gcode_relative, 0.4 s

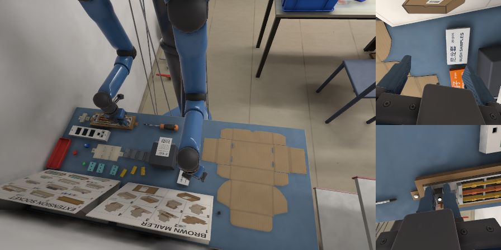R 325 -126 47, 0 0 -100, 35 -94 0, 19. L 388 360 107, 0 0 -100, 0 -100 0, 94. Base. Camera 504 496 921, -34 -30 -89, -50 86 -10

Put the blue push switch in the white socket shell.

T1 G91 G1 X44.7 Y-26.9 Z12.2 A-0.2 B0.4 C-13.5 S30.9
